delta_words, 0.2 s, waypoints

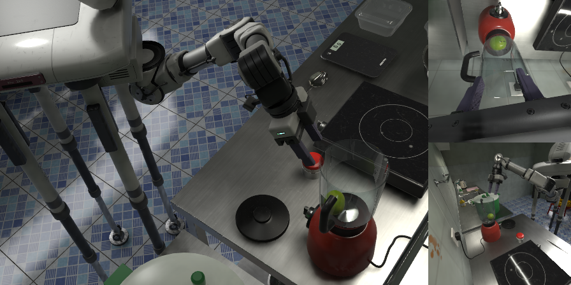R 111 781 630, 43 89 -16, 33 0 94, 57. Camera 1167, -9 76 65, 99 12 0

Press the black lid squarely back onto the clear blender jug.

R left 26 down 29 away 10 ccw 3 tipright 2 open 15
